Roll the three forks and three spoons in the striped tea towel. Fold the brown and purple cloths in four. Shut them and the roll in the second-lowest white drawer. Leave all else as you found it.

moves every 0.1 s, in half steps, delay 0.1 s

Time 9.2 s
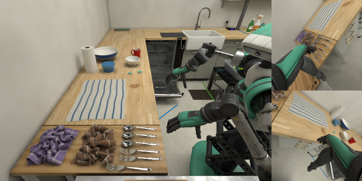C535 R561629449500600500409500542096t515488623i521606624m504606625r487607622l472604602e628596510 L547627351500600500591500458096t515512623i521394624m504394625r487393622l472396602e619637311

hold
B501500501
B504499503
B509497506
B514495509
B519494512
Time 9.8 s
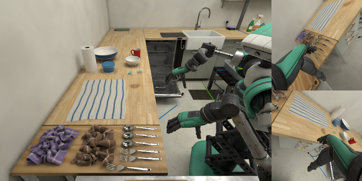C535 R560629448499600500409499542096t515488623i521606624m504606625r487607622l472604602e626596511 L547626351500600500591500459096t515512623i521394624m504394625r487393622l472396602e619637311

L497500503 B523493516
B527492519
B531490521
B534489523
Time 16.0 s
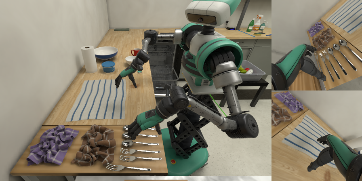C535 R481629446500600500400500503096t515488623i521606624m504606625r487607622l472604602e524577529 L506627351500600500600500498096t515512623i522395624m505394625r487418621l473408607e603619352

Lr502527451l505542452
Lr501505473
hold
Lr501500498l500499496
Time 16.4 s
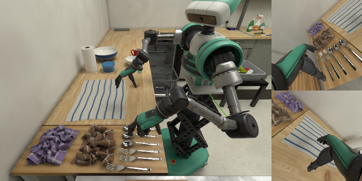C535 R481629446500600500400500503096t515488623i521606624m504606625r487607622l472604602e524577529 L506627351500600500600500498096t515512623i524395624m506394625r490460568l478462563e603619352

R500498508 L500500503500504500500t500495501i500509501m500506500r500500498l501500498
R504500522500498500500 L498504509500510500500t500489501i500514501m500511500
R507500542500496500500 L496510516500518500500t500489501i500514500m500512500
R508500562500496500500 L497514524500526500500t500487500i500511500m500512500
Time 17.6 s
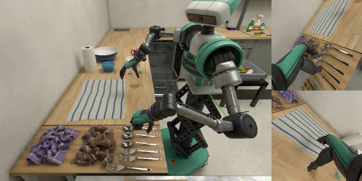C535 R486630479499600500400499493096t515488623i521606624m504606625r487607622l472604602e537576561 L504635363500600500586499449032t515477624i524431625m506431625r490460566l479461560e600618350

R512502573501494499500 L495518526500532500500t500501500
R512502573501494499500 L495518526500534500500t500495499i499504499m500505499r500499499l500499499
R512502573 L494518527500534500500t500498500i500501500m500501500r500499500
R512502573499496499500 L494516527500532500500t500495499i500502499m500502499
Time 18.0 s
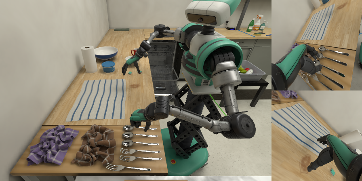C535 R488631495500600500401500489096t515488623i521606624m504606625r487607622l472604602e548576573 L503639369500600500571500430025t515474624i523434625m506434625r490460566l479461559e597617349

R510502575499494499500 L496516528500532500500t500501500i500498500m501498500
R510500575500494500500 L497518527500532500500
R510500575500494500500 L495518526500532500500m500498501
R512502573500494500500 L494516527501532501500
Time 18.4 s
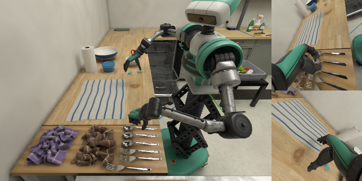C535 R491631510500600500401500485096t515488623i521606624m504606625r487607622l472604602e562576583 L502643375500600499553499415025t515473624i523433625m507433625r490459566l479461559e592616348

R512502573500494500500 L494516527501534501500
R512502573500494500500 L494518527500534500500
R510502575501494499500 L494518527500532500500
R512502576501496499500 L496518528500532500500
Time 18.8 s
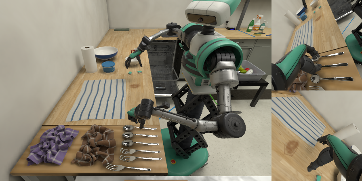C535 R493632526500600500402500481096t515488623i521606624m504606625r487607622l472604602e577575589 L501646380500600499530499405026t515474624i523433625m506432626r490459566l479460559e586615349

R512502576500496500500 L495518526500532500500
R512502573500494500500 L495518526500532500500
R508502565500494500500 L497514524500530500500
R506500552500496500500 L497510519500524500500
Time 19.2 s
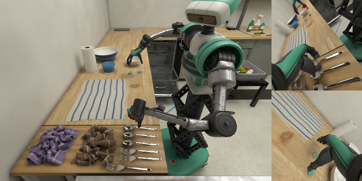C535 R496632541500600500403500477096t515488623i521606624m504606625r487607622l472604602e589575592 L500650386500600500507500400026t515474624i523433625m506432626r490459566l479460559e579616351

R506500532 L496506513500514500500
hold
R500500503
hold
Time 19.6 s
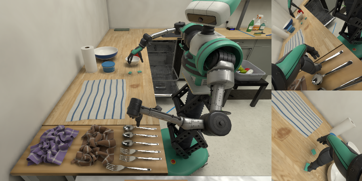C535 R497632547500600500403500475096t515488623i521606624m504606625r487607622l472604602e594574592 L499651388500600499498499400026t515474624i523433625m506432626r490459566l479460559e576617352

hold
L500502500
L500508500
L500512500
L501512499
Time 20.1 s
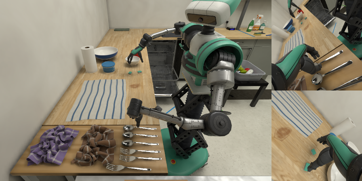C535 R497632547500600500403500476096t515488623i521606624m504606625r487607622l472604602e594574592 L499652388500600499499499400026t515474624i523433625m506432626r490459566l479460559e576617352

L501512499
L500512500
L500510500
L500510500
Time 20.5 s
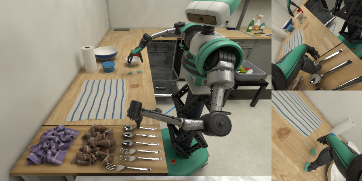C535 R497632547500600500403500476096t515488623i521606624m504606625r487607622l472604602e594574592 L499655388500600499499499400026t515474624i523433625m506432626r490459566l479460559e576617353

L500512500
L501512501503500500500
L501510501
L500510500
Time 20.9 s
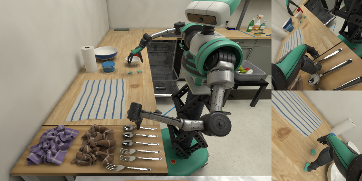C535 R497632547500600500403500476096t515488623i521606624m504606625r487607622l472604602e594574592 L500657388500600500499500400026t515474624i523433625m506432626r490459566l479460559e577618353

L500512500
L500512500
L500512500
L500510500
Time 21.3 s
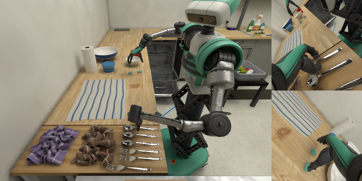C535 R497632547500600500403500476096t515488623i521606624m504606625r487607622l472604602e594574592 L500660388500600501499501400026t515474624i523433625m506432626r490459566l479460559e577619354

L500508500
hold
hold
hold
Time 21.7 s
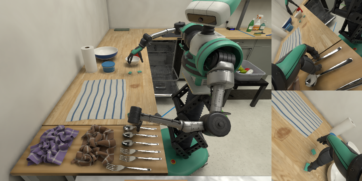C535 R497632547500600500403500476096t515488623i521606624m504606625r487607622l472604602e594574592 L499661388500600501499501400026t515474624i523433625m506432626r490459566l479460559e577619354

Lt500496501i500503501m500506500
L500500500
Lt500495500i500504500m500506499
Lt500494500i500506500m500506500
Lt500494500i500506500m500505500
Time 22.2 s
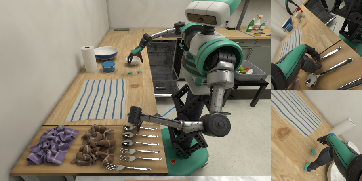C535 R497632547500600500403500476096t515488623i521606624m504606625r487607622l472604602e594574592 L499662388500600501499501400017t515469625i523436626m506439625r490459566l479460559e577619354

Lt500495500i500506500m500505500
Lt500495500i500506500m500506500
Lt500495500i500506500m500505500
Li500506500m500505500
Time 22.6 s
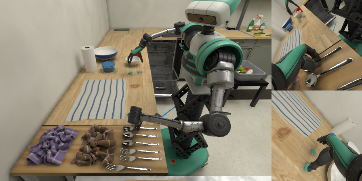C535 R497632547500600500403500476096t515488623i521606624m504606625r487607622l472604602e594574592 L499662388500600501499501400005t515464625i524443626m506445626r490459566l479460559e577619354

Lt500495498i500503498m500502498
Lt501488495i499505497m500504497r500500498l500500499
Lt502481492i498507496m500507495r500500497l500500497
Li498508497m499508496
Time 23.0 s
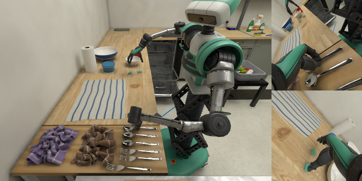C535 R497632547500600500403500476096t515488623i521606624m504606625r487607622l472604602e594574592 L499662388500600501499501400000t515461624i524446625m506447625r490459565l479460559e577619354

Lr500500497
Lr500500497l501499498
Lt499507502i500500501m501499502r500500503l500501503
Lt500504501i500499500m501498501
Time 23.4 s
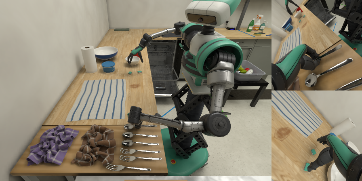C535 R497632547500600500403500476096t515488623i521606624m504606625r487607622l472604602e594574592 L499662388500600501499501400000t515456622i523448625m505449624r490459561l479460556e577619354

Lt500504501i500498500m501497500l500501503
Lt500507501i500493500m500492500
Lt500512501i501488501m500487501l501500501
Lt500513501i500488501m500487501
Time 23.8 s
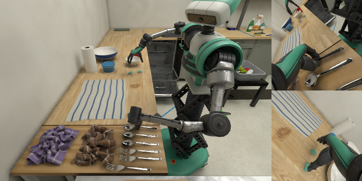C535 R497632547500600500403500476096t515488623i521606624m504606625r487607622l472604602e594574592 L499662388500600501499501400005t515463624i523443625m506443625r490460566l478461559e577619354

hold
Lt500504500i500496500
hold
hold
hold
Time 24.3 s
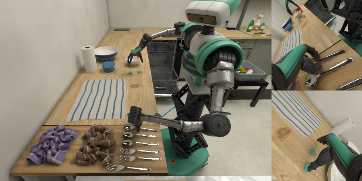C535 R497632547500600500403500476096t515488623i521606624m504606625r487607622l472604602e594574592 L499661388500600501499501400026t515474624i524433626m507433625r490459566l479461560e577619354

hold
L504500498499504501500
L510500498499508504500
L515498498499510507500
L521498498500512508500
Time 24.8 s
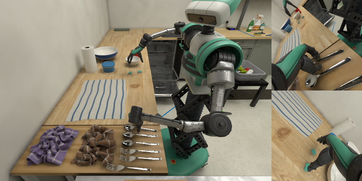C535 R496632547500600500403500476096t515488623i521606624m504606625r487607622l472604602e594574592 L501662388498600500495500400026t515474624i524433626m507433625r490459566l479461560e578619353

L518500498502512507500
L513500498500510506500
L507500498
hold
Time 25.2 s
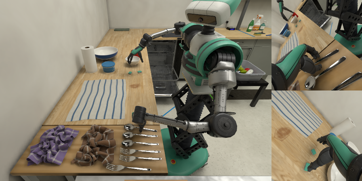C535 R497632547500600500403500476096t515488623i521606624m504606625r487607622l472604602e594574592 L504661388493600501488500401026t515474624i524433626m507433625r490459566l479461560e582618352

L500500500
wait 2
L500502500
hold
L500504500
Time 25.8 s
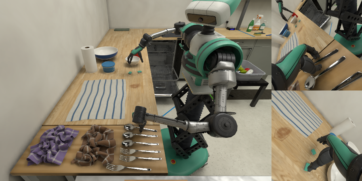C535 R497632547500600500403500476096t515488623i521606624m504606625r487607622l472604602e594574592 L504662387493600500488500401026t515474624i524433626m507433625r490459566l479461560e582618352

L500504500
L500506500
L500504500
L500500500
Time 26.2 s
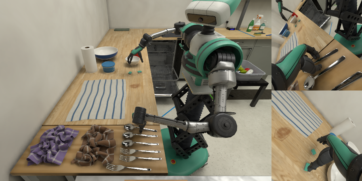C535 R497632547500600500403500476096t515488623i521606624m504606625r487607622l472604602e594574592 L504663388493600501488500401026t515474624i524433625m507433625r490459566l479461560e582618352

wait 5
L500498500
L500496500
L501492501
hold
hold
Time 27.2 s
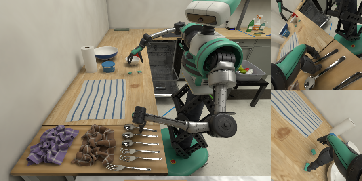C535 R497632547500600500403500476096t515488623i521606624m504606625r487607622l472604602e594574592 L504662388493600500488500401026t515474624i524433626m507433625r490459566l479461560e582618352

hold
Lt500495500i500506500m500505500
hold
L500498500t500495500i500506500m500505500
Lt500496500i500506500m500506500
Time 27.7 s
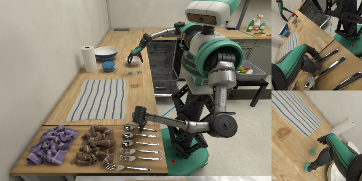C535 R497632547500600500403500476096t515488623i521606624m504606625r487607622l472604602e594574592 L504662388493600500488500401019t515470624i524437626m507436626r490459566l479461560e582618352

Lt500496500i500506500m500505500
Lt500496500i500506500m500506500
Lt500496500i500506500m500506500
Lt499496500i500506500m500506500
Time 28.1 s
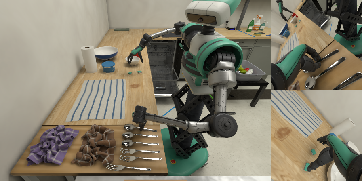C535 R497632547500600500403500476096t515488623i521606624m504606625r487607622l472604602e594574592 L504661388493600500488500401008t516466624i524444626m507442626r490459566l479461560e582618352

Lt499500500i499502499m500501499
Lt500495498i499503498m499502498r500500499l500499499
Lt501490496i498505497m499503497r500500497l500500497
Lt502488496i499503498m500504498l501500497
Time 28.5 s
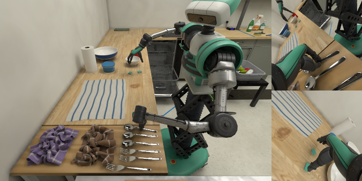C535 R497632547500600500403500476096t515488623i521606624m504606625r487607622l472604602e594574592 L504661388493600500488500401004t515466625i523448626m506446625r490459566l479461560e582618352

Lr500500497l501500497
Lt501491498i500502499m500502500r500500497l501500497
Lt501492498i500502499
Li500502499r500499497l500499498
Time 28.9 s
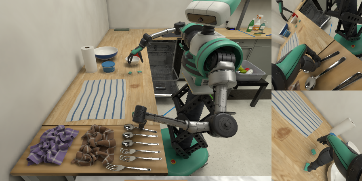C535 R497632547500600500403500476096t515488623i521606624m504606625r487607622l472604602e594574592 L504661388493600500488500401000t515463624i523449626m507448624r490460562l479461556e582618352

Lt500494498i499503498m500502499
L499502499t500495498i500501499m500501499r500499499l500499500
L496498499500500497500t500501500i501494501m500495501r500500502l500500502
L490492499500502494500t500507501i501488501m500489501r500500504
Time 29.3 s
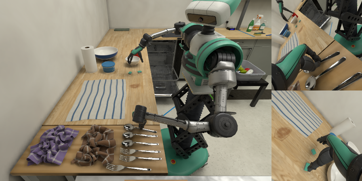C535 R497632547500600500403500476096t515488623i521606624m504606625r487607622l472604602e594574592 L504661388493600500488499401000t515461623i523451625m506449624r490459560l479460554e582618352

L487486499500504494500t500509501i502486500m500488501l501502503
L486480501500504494500t500508501i500492499r499499503l500502503
L486478501500502494500i500494499r500500502
L487480502500502494500r500500502l500500501
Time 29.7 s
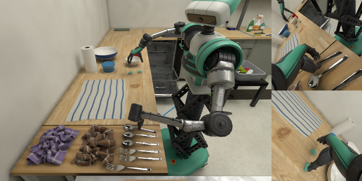C535 R496632547500600500403500476096t515488623i521606624m504606625r487607622l472604602e594574592 L501658388497600500486500401018t515470624i524438626m506436625r490459564l479462558e577618352

L490486502500502494500l500499501
L494492500r500501501
L497496500l500499501
Lr500501501
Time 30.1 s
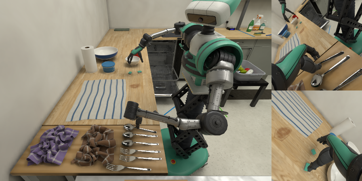C535 R496632547500600500403500476096t515488623i521606624m504606625r487607622l472604602e594574592 L500655388500600500484500401020t515471625i524436625m506436625r490459566l478461559e573617354

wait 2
Lt500501500i500498501
Lt500509502i499487503m499506496
Lt499524502i496473502m499518477
Lt500534499i493466498m500520461
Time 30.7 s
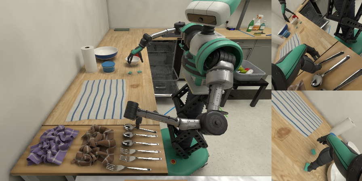C535 R497632547500600500403500476096t515488623i521606624m504606625r487607622l472604602e594574592 L500655388500600500484500401027t515476626i523428628m506440622r490460566l478461560e573617354

Lt500532497i493472496m501512458
Li495484496m501501475
Lm500500488
hold
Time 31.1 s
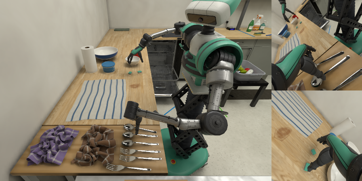C535 R497632547500600500403500476096t515488623i521606624m504606625r487607622l472604602e594574592 L500655388500600500485500401071t515511623i516395624m506455578r490460566l478461560e573617354

hold
Lt500491501i499505501m500500499
Lt500485502i499511502
Lt500485499i500512501
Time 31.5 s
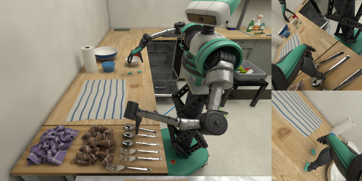C535 R497632547500600500403500476096t515488623i521606624m504606625r487607622l472604602e594574592 L500655388500600500485500401065t515507624i515398625m506456575r490460566l478461560e573617354

Lt500487492i500513496
Lt500488486i500511491
Lt501490485i501512484
Lt501490489i501511486
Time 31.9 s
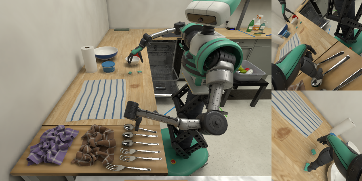C535 R497632547500600500403500476096t515488623i521606624m504606625r487607622l472604602e594574592 L500655388500600500484500401037t515488614i515416619m506456575r490460566l478461560e573617354

Lt502488494i502510491
Li501510497
Lt501490500i501511500
Lt500499499i501504499m500500499r500500499l501500499
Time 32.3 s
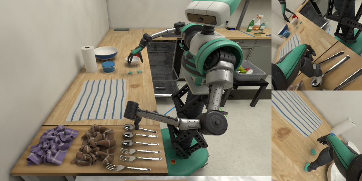C535 R497632547500600500403500476096t515488623i521606624m504606625r487607622l472604602e594574592 L500655388500600500484500401018t517476606i517429607m506456575r490460566l478461560e573617354

Lt499505500i500501500m500500499r499500500l501500500
Lt500501500i500502500m501500500
Lm500500501
hold
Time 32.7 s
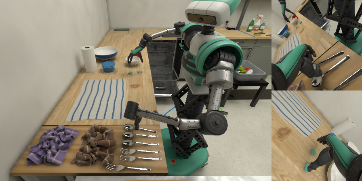C535 R497632547500600500403500476096t515488623i521606624m504606625r487607622l472604602e594574592 L500655388500600500484500401016t517476606i517433608m507456574r490460566l479461559e573617354

Lt500496500r501500500
Lt500494498i501507498m500500498r501500499l500500499
Lt500499500i500501500m500500499r501500500l500501500
Lt500498499i500503499l500500499
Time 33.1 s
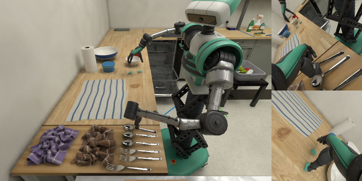C535 R497632547500600500403500476096t515488623i521606624m504606625r487607622l472604602e594574592 L500655388500600500484500401008t517470606i518438607m506456573r490460566l479461559e573617354

Lt500501501i499497501m500500501l500500501
Lr499500500
Li500498501
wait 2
L500502500
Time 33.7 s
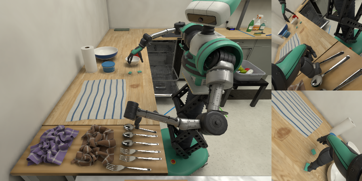C535 R497632547500600500403500476096t515488623i521606624m504606625r487607622l472604602e594574592 L500655388500600500484500401010t517471606i518436608m506457574r490460566l479461560e573617354

L497506500500502503500
L497510500
L497510500500502503500
L497510500
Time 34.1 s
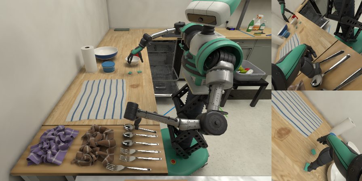C535 R497632547500600500403500476096t515488623i521606624m504606625r487607622l472604602e594574592 L499657388499600500484500401010t517471606i518436608m506457574r490460566l479461560e573617354

L497512500500502503500
L497512500500504503500
L497512500
L497510500500502503500
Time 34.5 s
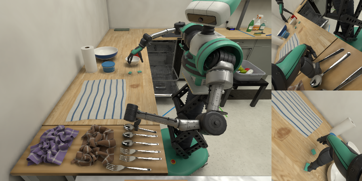C535 R497632547500600500403500476096t515488623i521606624m504606625r487607622l472604602e594574592 L499659388497600500481500402010t517471606i518436608m506457574r490460566l479461560e573618354

L497510500502502504500
L499510499
L499510499500502503500
L497510500500504503500
